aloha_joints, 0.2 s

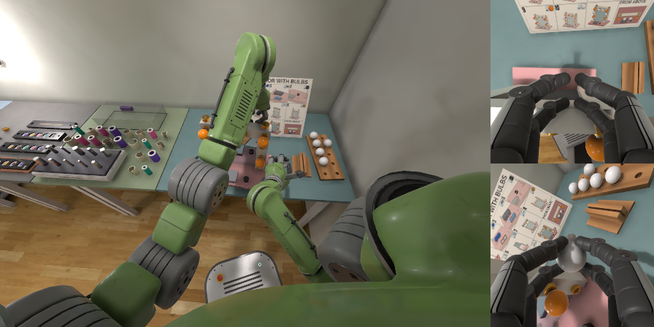R joints -27 -53 53 119 92 104 -16, 413 -262 943, 66 -58 -47, -69 -22 -69, 6, tips 19 -12 145, 18 11 145, -18 15 146, -18 -16 146. L joints -41 39 64 21 126 132 -126, 566 -189 1069, 31 -15 -94, -43 -90 0, 4, tips 19 10 146, 18 -10 146, -18 -11 147, -18 10 147. Torso joints 632. Base. Camera 103 -22 1468, 55 -15 -82, -27 -96 0
[-0.710, 0.687, 1.125, 0.363, 2.200, 2.308, -2.194, 0.03, 0.019, 0.010, 0.146, 0.018, -0.010, 0.146, -0.018, -0.011, 0.147, -0.018, 0.010, 0.147, -0.472, -0.932, 0.920, 2.076, 1.602, 1.822, -0.273, 0.05, 0.019, -0.012, 0.145, 0.018, 0.011, 0.145, -0.018, 0.015, 0.146, -0.018, -0.016, 0.146, 0.632, 0.000, 0.000, 0.000]

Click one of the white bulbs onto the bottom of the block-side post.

[-0.711, 0.677, 1.133, 0.363, 2.197, 2.315, -2.198, 0.04, 0.019, 0.010, 0.146, 0.018, -0.010, 0.146, -0.018, -0.011, 0.147, -0.018, 0.011, 0.147, -0.673, -1.017, 0.891, 2.033, 1.542, 1.800, -0.423, 0.00, 0.017, -0.001, 0.141, 0.020, -0.005, 0.137, -0.017, -0.008, 0.136, -0.017, 0.007, 0.135, 0.632, 0.000, 0.000, 0.000]
